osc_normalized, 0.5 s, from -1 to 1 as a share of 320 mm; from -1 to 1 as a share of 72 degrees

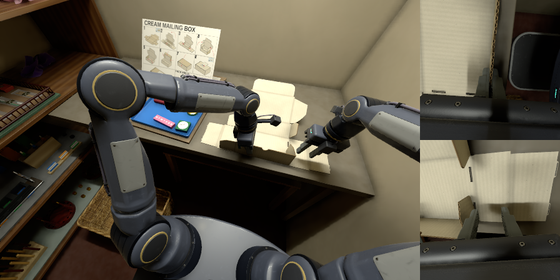R 454 -225 55, 7 18 -98, 1 -98 -18, 38. L 420 -28 41, 0 -26 -97, -100 1 0, 3. Base. Head 16 52. Camera 45 20 546, 59 17 -79, 28 -96 0

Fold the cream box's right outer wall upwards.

[-0.056, -0.261, 0.185, -0.134, -0.194, -0.030, 0.31, -0.001, 0.000, 0.000, 0.000, 0.000, 0.000, 1.00, 0.000, 0.000, 0.000, 0.000, 0.000]
